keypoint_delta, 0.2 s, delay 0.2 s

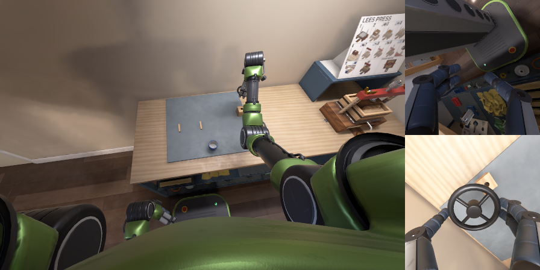R 260 593 657, 0 100 0, -44 0 -90, 87, tips 0 -50 145, 12 53 147, -12 53 147. L -164 809 -13, 51 82 -25, -65 56 51, 44, tips 0 31 146, 12 -30 147, -12 -30 147. Base. Head -9 60. Camera 1566, 0 87 50, 100 0 0

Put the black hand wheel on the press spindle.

R629443467514500471486499526t500523498i500480500m500479500 L500500500t500500500i500500500m500500500 B500500500
